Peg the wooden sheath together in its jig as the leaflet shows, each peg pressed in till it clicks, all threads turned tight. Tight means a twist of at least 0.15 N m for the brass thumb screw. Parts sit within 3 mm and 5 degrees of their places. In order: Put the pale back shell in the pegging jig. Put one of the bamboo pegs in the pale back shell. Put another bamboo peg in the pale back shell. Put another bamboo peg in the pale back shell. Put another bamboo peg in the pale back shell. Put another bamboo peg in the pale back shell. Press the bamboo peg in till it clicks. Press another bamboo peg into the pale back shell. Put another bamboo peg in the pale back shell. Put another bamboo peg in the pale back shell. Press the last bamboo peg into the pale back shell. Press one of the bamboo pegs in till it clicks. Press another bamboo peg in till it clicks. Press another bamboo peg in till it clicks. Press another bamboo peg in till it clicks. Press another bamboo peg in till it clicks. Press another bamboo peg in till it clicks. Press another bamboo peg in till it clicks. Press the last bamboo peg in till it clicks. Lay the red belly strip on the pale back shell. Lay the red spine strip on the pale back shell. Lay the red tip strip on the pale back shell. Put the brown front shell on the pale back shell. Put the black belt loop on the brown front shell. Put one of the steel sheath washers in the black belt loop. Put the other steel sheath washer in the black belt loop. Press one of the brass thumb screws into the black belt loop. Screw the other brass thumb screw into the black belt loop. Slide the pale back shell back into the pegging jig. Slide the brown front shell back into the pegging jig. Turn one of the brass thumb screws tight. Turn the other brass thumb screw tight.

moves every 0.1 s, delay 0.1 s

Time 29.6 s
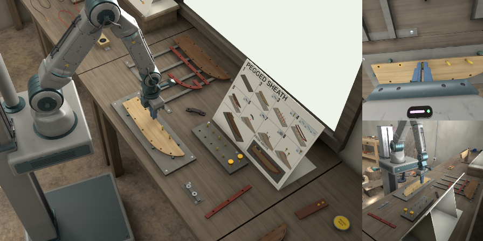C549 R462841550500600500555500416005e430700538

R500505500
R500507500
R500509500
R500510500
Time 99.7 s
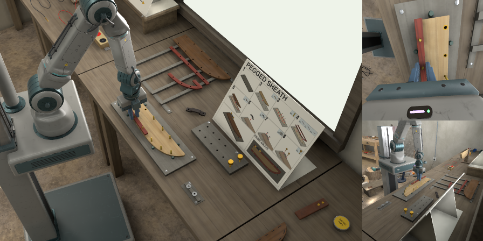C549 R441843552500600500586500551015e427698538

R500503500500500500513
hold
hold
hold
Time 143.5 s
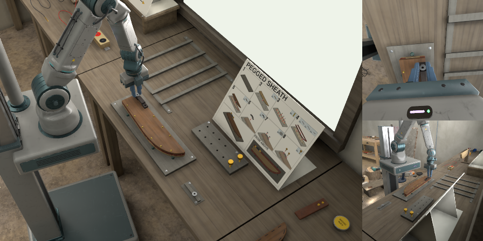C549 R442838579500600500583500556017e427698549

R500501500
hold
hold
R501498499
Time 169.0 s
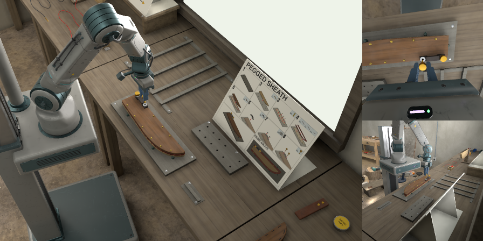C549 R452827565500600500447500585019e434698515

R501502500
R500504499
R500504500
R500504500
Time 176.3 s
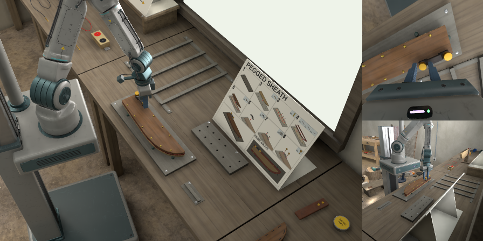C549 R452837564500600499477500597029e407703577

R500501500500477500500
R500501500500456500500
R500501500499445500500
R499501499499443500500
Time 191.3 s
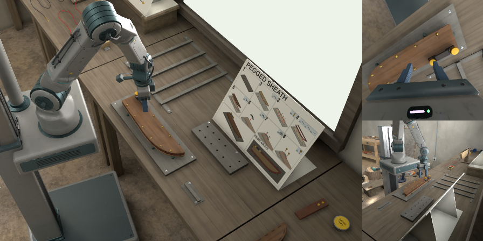C549 R453831557499600500483500599054e433697516

R499500507500480500495
R499500506501481500500
R499500506501481500496
R499500507500480500500
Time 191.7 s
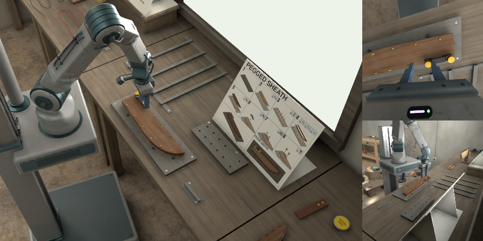C549 R452831560500600500456500590044e435698515

R500500507500480500495
R499500507500480500500
R499502505500483500500
R499505505500487500500
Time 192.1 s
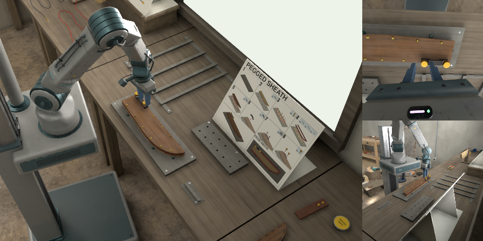C549 R452831563500600500432500574035e438701514

R500506503500492500500
R500504501
R500501500500499500497
hold
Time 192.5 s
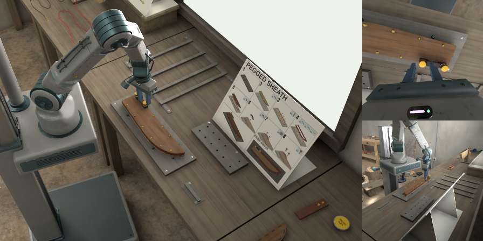C549 R452833565500600500423500564035e440703514

hold
hold
hold
R500504499
R500507499500500500494
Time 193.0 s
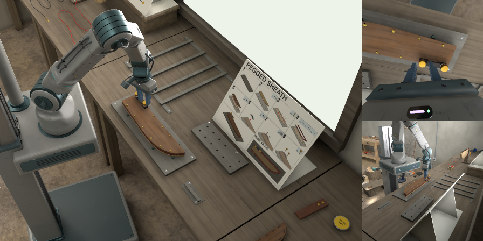C549 R452833565500600500423500564032e440703514

R500507499
R500504500
R500502500
hold
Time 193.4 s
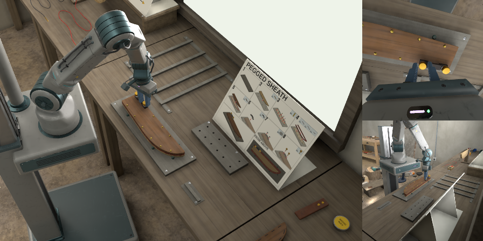C549 R452835564499600500423500564026e442704515

hold
R500500500500500500474
hold
hold
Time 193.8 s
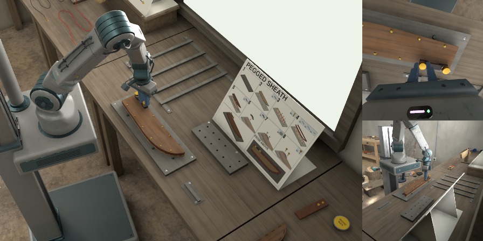C549 R452835564500600500423500564019e442704516

hold
R500500500500504500500
R500500500500523500500
R500500500500544500500
R500500500500556500500
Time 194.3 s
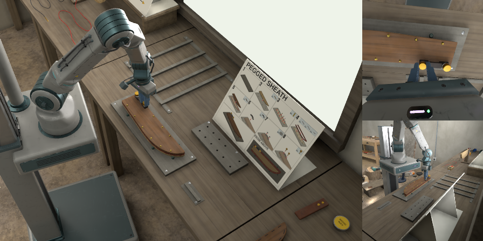C549 R452835564499600500438500578019e441703517

R500500500500558500500
R501500500500558499500
R501500500500557500500
R501500500500557500500
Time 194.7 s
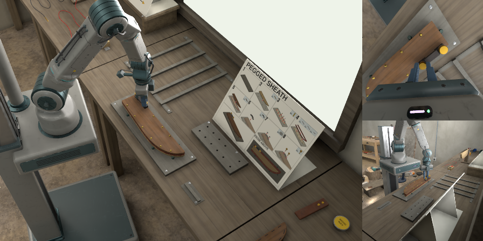C549 R452835564500600500516500599019e437699525

R501500500500557500500
R500500500499558500500
R500500500499558500500
R500500499500557500500
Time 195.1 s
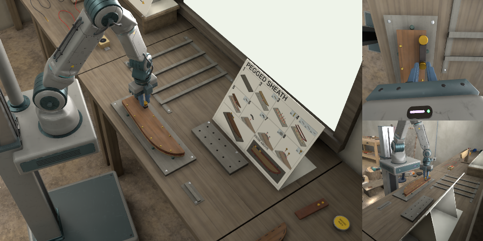C549 R452835565500600500583500555019e432697533

R500500499500557500500
R500500499500558500500
R500500499500558500500
R500500499500557501500
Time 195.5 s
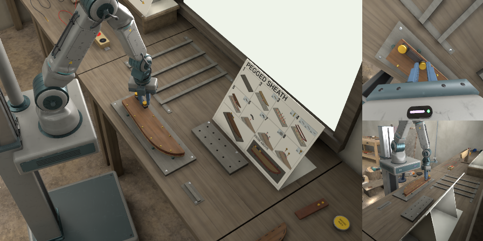C549 R452835565500600501597500476019e428695540

R500500499500557501500
R500500499500557501500
R500500499499557501500
R500500499500557501500
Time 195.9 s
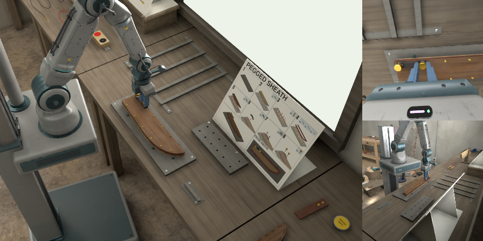C549 R452835564500600500548500412019e425695546

R500500499500557500500
R500500499500557500500
R500501499500557500500
R500501500500558500500
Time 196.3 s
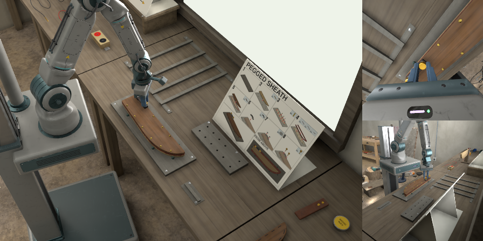C549 R452835564500600501468500405019e421695552

R500501500500558500500
R500501500500557501500
R500501500500557501500
R500501500499557501500
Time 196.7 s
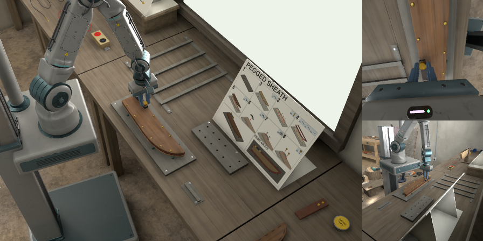C549 R452835564500600501409500459019e417696558

R500501500499557500500
R500501500500557500500
R500501500500557500500
R500501500500557500500
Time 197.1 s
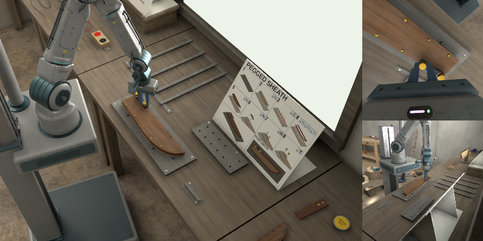C549 R452835564500600501408500540019e413698566

R500501500499554500511
R500501500500535500500
hold
hold
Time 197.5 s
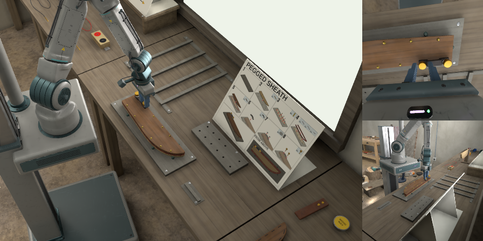C549 R452836564500600501448500586030e409700573

R500500500499496500504
R500499500499477500500
R500498500500456500500
R501498499500445500500
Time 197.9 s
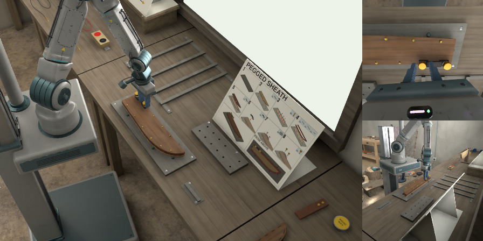C549 R452835564500600500432500573034e409700572

R500498500500443500500
R500499501500443500500
R500499500501443500500
R500500499500443500500
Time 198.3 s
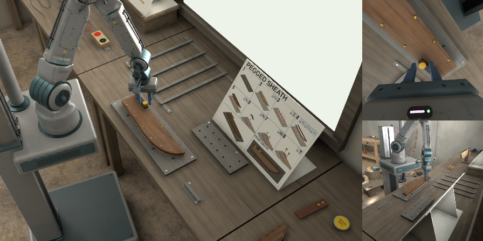C549 R452835564500600500400500500034e413697564

R500500499500443500500
R500500500500443500500
R501499500500443500500
R500500500500443500500
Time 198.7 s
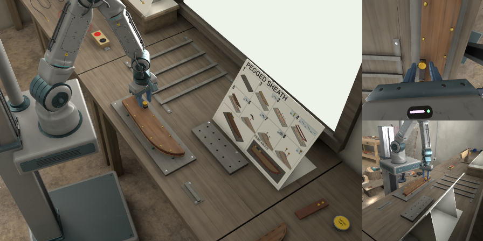C549 R452835564500600500432500427034e418695557

R500500500500443500500
R500500500500444500500
R500499500500444500500
R500500500500443500500
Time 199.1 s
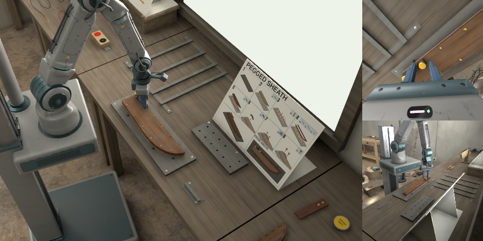C549 R452835564500600500507500400034e421695551

R500500500500443500500
R500500500500443500500
R500500500500444500500
R499500500500444500500
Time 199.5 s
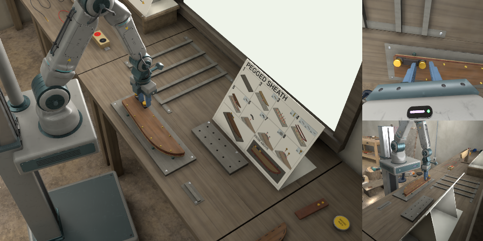C549 R452835564500600500578500438034e425695545

R500500500500443500500
R500500500500443500500
R500500500500443500500
R500500500500444500500
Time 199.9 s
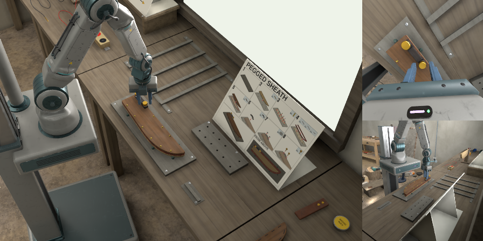C549 R452835564500600500599500514034e428695539

R500500500500444500500
R500500500500443500500
R500500499500443500500
R499500499500443500500
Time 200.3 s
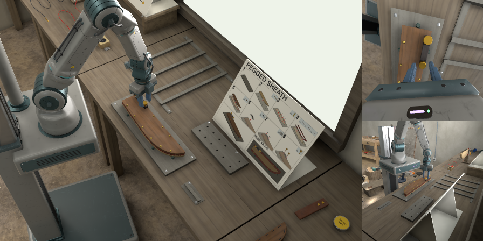C549 R452835564500600500557500582034e432697532

R499500500500444500500
R500500500500444500500
R500500500500443500500
R500500499501443500500
